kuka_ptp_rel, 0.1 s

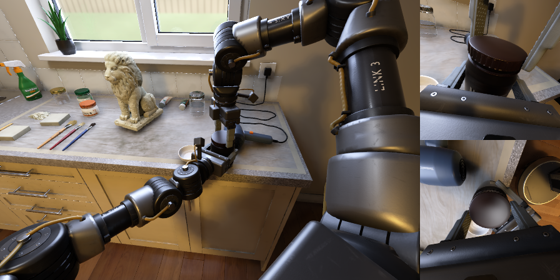R joints -36 139 32 107 -63 30 -110, 486 -406 121, 0 0 -100, -96 29 0, 79. L joints 71 -22 -99 66 6 -20 -103, 489 -412 64, 34 -93 -14, -94 -35 0, 81. Torso joints 677. Camera 119 -55 478, 63 -50 -59, -62 -78 0

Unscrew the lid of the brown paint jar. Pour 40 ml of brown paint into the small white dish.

R: PTP_REL {A1 -0.14, A2 -0.37, A3 0.72, A4 -0.08, A5 -0.79, A6 -0.10, A7 -10.66}
R: GRIP(69.3)
L: GRIP(71.4)
